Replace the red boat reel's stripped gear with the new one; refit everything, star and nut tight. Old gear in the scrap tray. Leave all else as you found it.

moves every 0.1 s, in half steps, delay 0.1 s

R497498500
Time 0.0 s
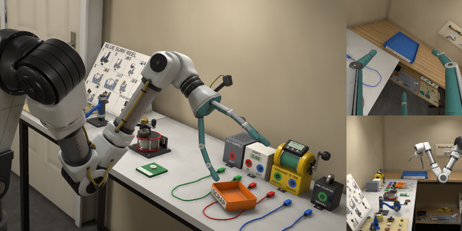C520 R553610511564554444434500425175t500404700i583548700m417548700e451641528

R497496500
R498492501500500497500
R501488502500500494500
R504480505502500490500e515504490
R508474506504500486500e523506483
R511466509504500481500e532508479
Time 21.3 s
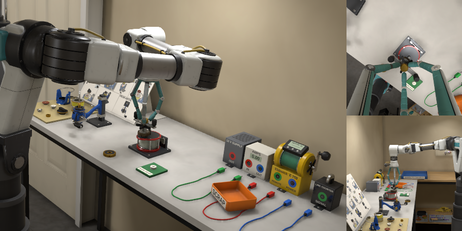C520 R485643646500600500582501443028t500480699i518510700m482510699e523573562

hold
hold
R497498500500494500500t500505500i495498500m505498500
R497498500499490498500
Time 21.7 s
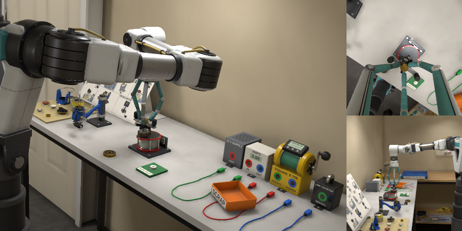C520 R485643646500600500580501440028t500480699i518510700m482510699e523573562

R497500500499488498500t500505500i495498500m504498500
R497498500500480500500t500503499i497498499m503498499
R499498498500446500500t500507497i491494496m510494496
R499498498500404500500t500512495i484489493m517491493e503492497
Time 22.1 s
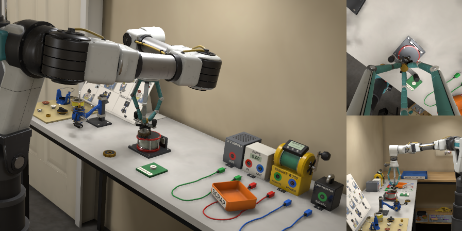C520 R485643646500600500585500448021t500483700i515509700m485508700e522573563

R496498498500374500500t500514495i483489493m518491493
R496498498502362499500i484489493
R496498498502356499500e503490497
R499496498500354500500
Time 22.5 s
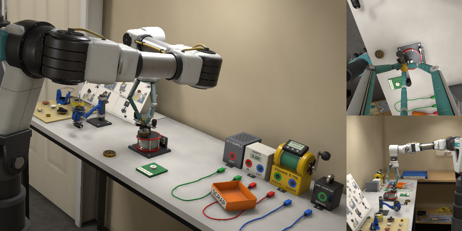C520 R485643646500600500599500513019t500484698i514509699m486507699e523572563

R499496498500354500500t500512496m518492493
R499498498500354500500
R497498500500354500500e502490499
R497496500500354500500
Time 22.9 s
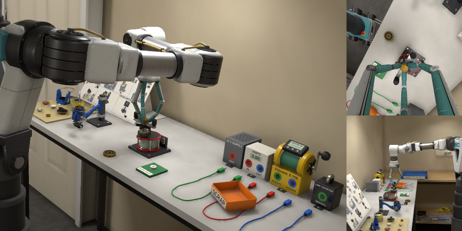C520 R485643646500600500558500581019t500484698i514509699m486508699e523570562

R497496500499354498500
R497496500500354500500
R496496498500354500500e502490499
R496496498500354500500
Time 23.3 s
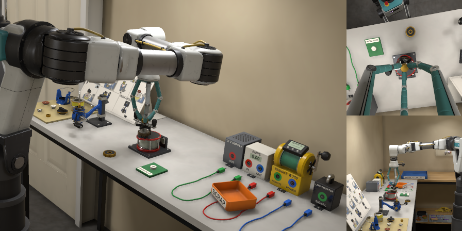C520 R485643646500600500480500598019t500484698i514508699m486508699e523569563

R496496498502354499500
R496498498502354499500
R496496498500354500500e502492499
R497496500500354500500
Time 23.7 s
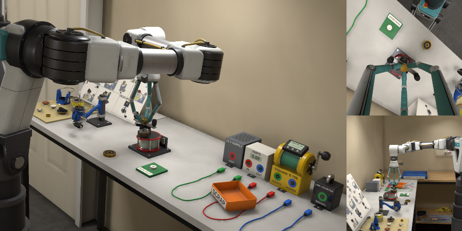C520 R485643646500600500415500552019t500484698i513508699m486508699e523568562

R497496500499354498500
R496496498500354500500e500492500
R496496498500354500500
R496496498500354500500
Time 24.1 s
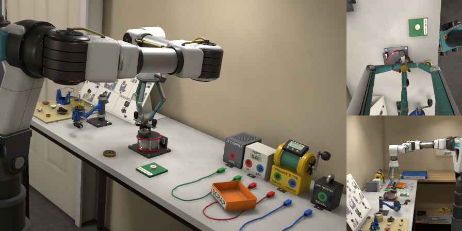C520 R485643646500600500404500473019t500484698i513508699m486508699e523567563

R496496498502354499500
R497496497502354499500e502494499
R497496497502354499500
R499496498500354500500
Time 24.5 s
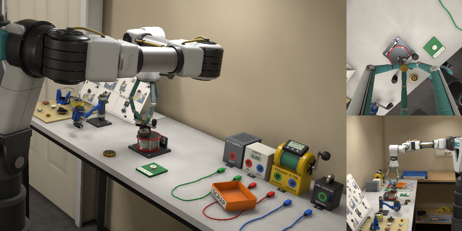C520 R485643646500600500455500411019t500484699i514508699m486508699e523566563

R497496500500354500500e502492499
R497496500500362500500
R496496498500400500500
R497496497500444500500
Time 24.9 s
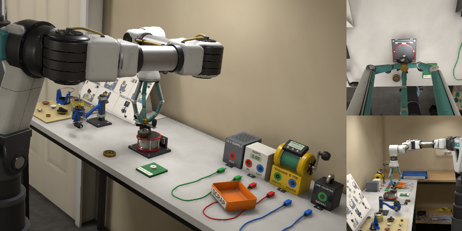C520 R485643646500600500532500405019t500484698i514508699m486508699e523564563

hold
hold
hold
hold
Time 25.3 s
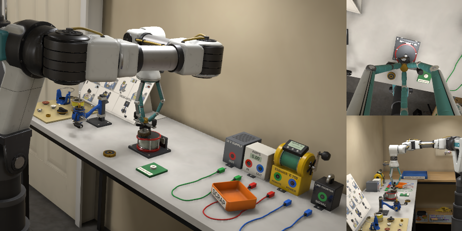C520 R485643646500600500547500412019t500484699i514508699m487508699e523564563

Rt500506498i492494497m509496497
R497494500502508499500t500501500i500500501m500500501
R497492500500544500500t500499500i501501500m499501500
R497492500500584500500t500499500i501501500m499501500
R497492500500616500500t500498500i501501499m499501499e500500500
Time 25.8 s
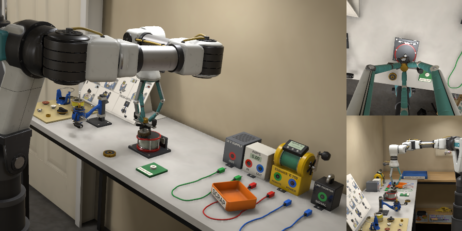C520 R485642646500600500535500406023t500482699i516509700m485509700e523564563

R497494500499630498500
R497494500499636498500i501501500m498501500
R497496500500636500500i501501500
R499498498500638500500t500499500i501501500m498501500e500506500
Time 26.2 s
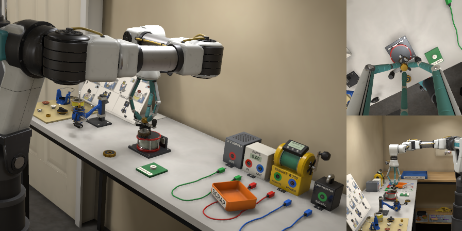C520 R485642646500600500465500406026t500481699i517510699m484510699e523564563

R497498497500638500500
R496498498500638500500
R496498498500638500500e500502500
R497498500500638500500
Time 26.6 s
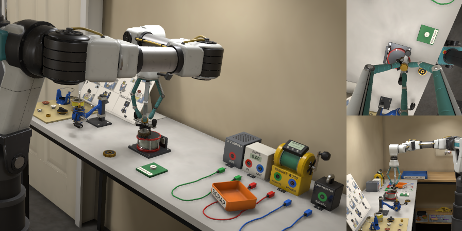C520 R485642646500600500409500458028t500480699i517510699m482510699e523566563

R497498500500638500500
R497498500500638500500i501500500
R497498500500638500500e500504500
R497496500500638500500
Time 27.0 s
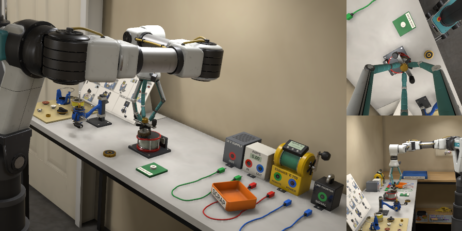C520 R485642646500600500406500534028t500480699i518510699m482510699e523566563

R497496500500638500500
R497498500500638500500
R499498498500638500500e502506496
R499498498500638500500
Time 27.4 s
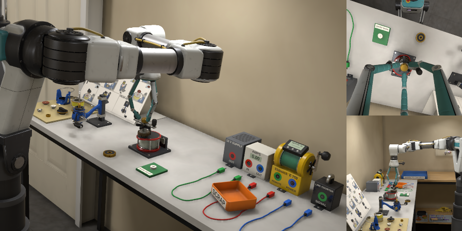C520 R485642646500600500457500590029t500480699i518510699m482510699e523567563

R497498497500638500500
R496498498500638500500e502506496
R497498500500638500500
R497498500500638500500
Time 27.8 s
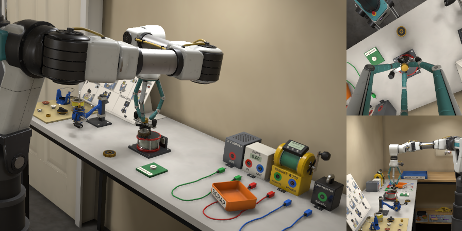C520 R485642646500600500533500595029t500480699i518510699m482510699e523568563

R497498500500636500500e500506500
R497498500500636500500
R497500500500638500500
R497500500500638500500
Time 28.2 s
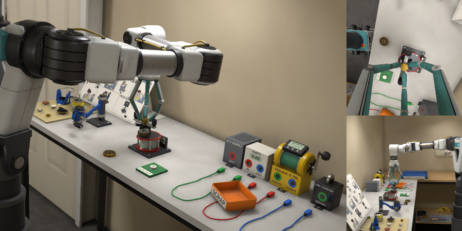C520 R485642646500600500589500545029t500480699i518510699m482510699e523569563

R496502498500638500500e500510497
R496502498500638500500
R497502500500630500500
R497502500500594500500
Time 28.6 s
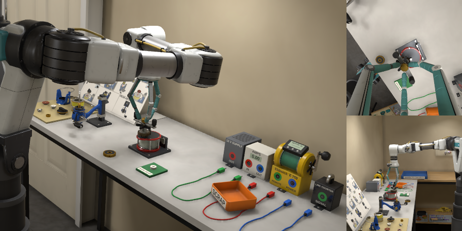C520 R485642646500600500595500469029t500480699i518510699m482510699e523571563

R497500500502554499500
hold
hold
hold
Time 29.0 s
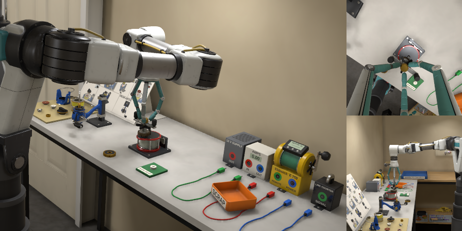C520 R485643646500600501581500441029t500480699i518510699m482510699e523572562

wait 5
R499498498
hold
hold
hold
R497498500500496500500t500501500i498499500m501499500
R497500500498490501500t500504500i496498500m503498500
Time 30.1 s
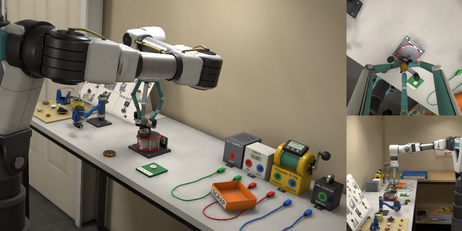C520 R485643646500600501580500441029t500480699i518510699m482510699e523572562

R497500500499488498500
R496498498499480498500t500504500i496498500m503498500
R496498498500444500500t500498500i496498500m503498500e500490503
R496498498500404500500i501500500m504498500
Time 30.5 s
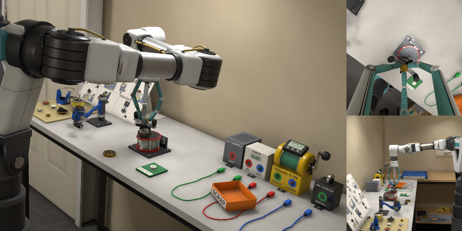C520 R485643646500600500584500446022t500482699i515509699m485509699e523572563

R497498500500376500500t500504499i496496498m503499499
R497496500500362500500t500510497i489492495m510495496
R497496500500356500500t500515496i482488493m516492493e503490497
R497496500500354500500t500509498i488491496m511495496
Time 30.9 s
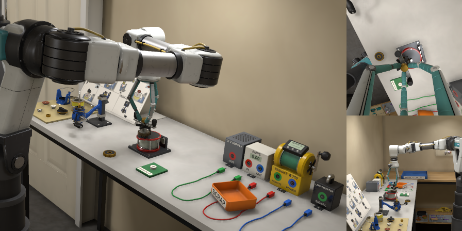C520 R485643646500600500600500503020t500483699i514510699m486507699e523571563

R497496500500354500500t500508498i489490496
R497496500500354500500e502490499
R496496501500354500500
R494496500500354500500
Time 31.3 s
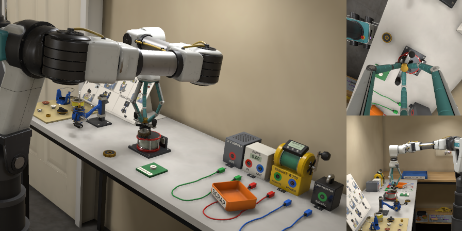C520 R485643646500600500566500575019t500484699i513511699m486507699e523569563

R496496498500354500500
R496496498500354500500t500509497i489488495m513496495e502492499
R496496498500354500500t500510497i488487495m515495495
R496496498500354500500t500512496i486486494m517494494
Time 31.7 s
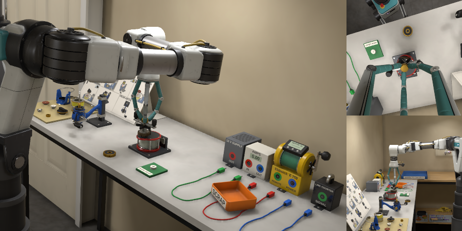C520 R485643646500600500490500599019t500484699i513511699m486507699e523568563

R496496498500354500500i485486493m518493493e502492499
R496496498500354500500
R495496497500354500500
R495496497500354500500i486485493m518494494
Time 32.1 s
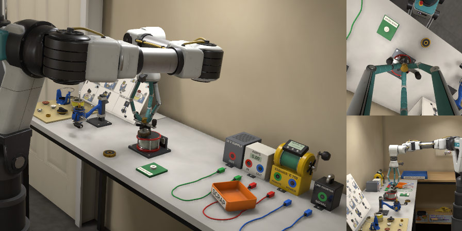C520 R485643647500600500420500560019t500484699i513510699m486507699e523567563

R496496495500354500500e502492499
R497496497500354500500
R497496497502354499500
R497496497502354499500
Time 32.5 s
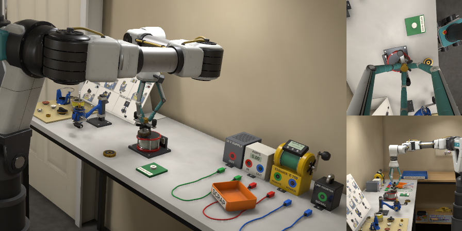C520 R485643647499600500402499483019t500484699i513510699m487507699e523566563

R497496497502354499500e502494499
R497496497499354498500
R500496497499354498500
R499496498500354500500
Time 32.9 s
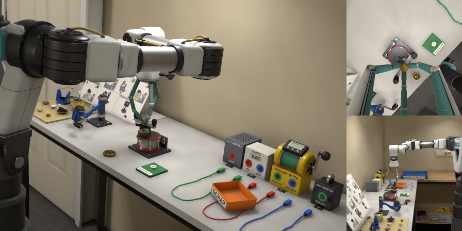C520 R485643647500600500446500416019t500484699i513509699m487507699e523565563

R499496498500354500500e500496500
R499496498500362500500
R499496498500400500500t500509497i490490495m511498496
R499496498500444500500t500510497i488489495m513497496
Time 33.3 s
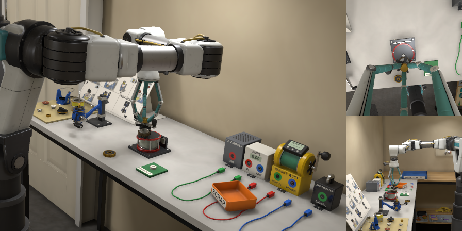C520 R485643646500600500524500403019t500484699i514509699m487507699e523564563

Rt500509497i490489495m511497496
hold
R499496498502498499500t500510497i488489495m512496496
Rt500512496i486488494m514495495
